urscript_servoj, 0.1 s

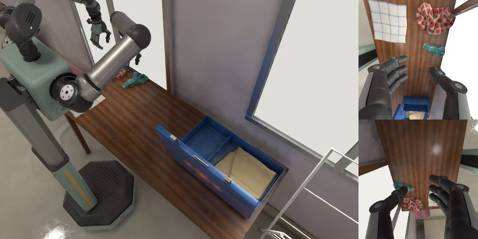R joints 118 15 -113 102 -70 24 -5, 504 -45 409, 0 -1 -100, -100 -1 0, 45, tips 0 -32 145, 23 31 146, 0 31 146, -23 31 146. L joints 125 40 -123 109 -72 22 -26, 515 236 414, 0 -1 -100, 100 0 0, 46, tips 0 32 145, 23 -31 147, 0 -31 147, -23 -31 147. Torso joints 903. Base. Camera -178 -1027 1452, 44 40 -80, 67 -74 0
servoj([2.0662, 0.2654, -1.9683, 1.7720, -1.2262, 0.4144, -0.0953]) # right
rq_move(164) # right
set_thumb([0.000, -0.032, 0.145]) # right
set_index([0.023, 0.031, 0.146]) # right
set_middle([0.000, 0.031, 0.146]) # right
set_ring([-0.023, 0.031, 0.146]) # right
servoj([2.1843, 0.6976, -2.1536, 1.8942, -1.2616, 0.3805, -0.4496]) # left
rq_move(163) # left
set_thumb([0.000, 0.032, 0.145]) # left
set_index([0.023, -0.031, 0.147]) # left
set_middle([0.000, -0.031, 0.147]) # left
set_ring([-0.023, -0.031, 0.147]) # left
set_torso([0.903])
set_base([0.000, 0.000, 0.0000])

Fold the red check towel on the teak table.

rq_move(165) # right
rq_move(164) # left
set_thumb([0.000, 0.033, 0.145]) # left
set_index([0.023, -0.031, 0.146]) # left
set_ring([-0.023, -0.030, 0.147]) # left
set_base([-0.009, 0.045, 0.0099])
